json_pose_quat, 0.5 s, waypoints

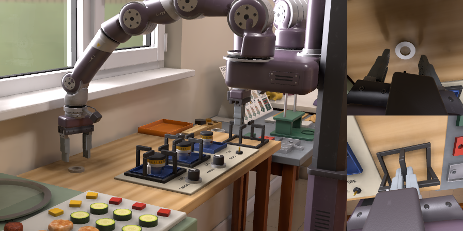R 283 -353 77, 0 0 -100, 1 -100 0, 9. L 560 263 48, -1 0 -100, -37 -93 0, 62. Base. Camera -432 1540 514, 45 -87 -21, -88 -47 3
{"right": {"position": [0.283, -0.353, 0.077], "rotation": [0.002, -1.000, -0.003, 0.002], "gripper": 0.009}, "left": {"position": [0.560, 0.263, 0.048], "rotation": [0.000, -0.982, 0.190, 0.004], "gripper": 0.062}, "base": [0.000, 0.000, 0.000]}

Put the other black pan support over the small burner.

{"right": {"position": [0.285, -0.346, 0.102], "rotation": [0.003, -1.000, -0.002, 0.002], "gripper": 0.001}}
